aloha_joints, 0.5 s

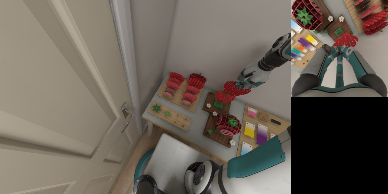R joints 5 14 103 1 59 -5, 578 -42 298, 7 1 -100, 100 -1 7, 10, tips 0 -11 146, 9 -2 148, 7 12 147, -7 12 147, -10 -3 147. Torso joints 710. Base. Camera 0 219 831, 44 24 -87, 48 -88 0
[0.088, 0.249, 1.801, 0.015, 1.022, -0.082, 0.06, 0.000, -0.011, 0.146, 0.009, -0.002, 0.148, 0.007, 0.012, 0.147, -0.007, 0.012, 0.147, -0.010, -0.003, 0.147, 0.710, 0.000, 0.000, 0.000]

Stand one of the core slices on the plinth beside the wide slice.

[0.105, 0.415, 1.835, 0.009, 0.824, -0.098, 0.00, 0.000, -0.009, 0.144, 0.004, 0.003, 0.145, 0.005, 0.007, 0.144, -0.005, 0.007, 0.144, -0.007, 0.000, 0.144, 0.710, 0.000, 0.000, 0.000]
